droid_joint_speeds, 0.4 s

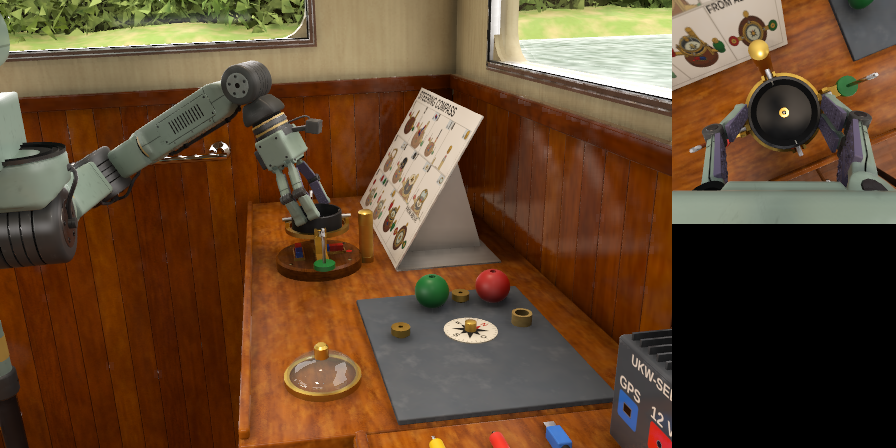R joints -85 84 61 119 82 91 -4, 664 150 930, 39 -23 -89, -51 -86 1, 89. Torso joints 577. Base. Camera 437 -937 1266, 22 92 -32, 97 -25 -4

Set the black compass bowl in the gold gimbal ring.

[-0.01, -0.03, 0.04, 0.02, 0.04, -0.02, 0.01, 0.34, 0.000, 0.000, 0.000, 0.000]
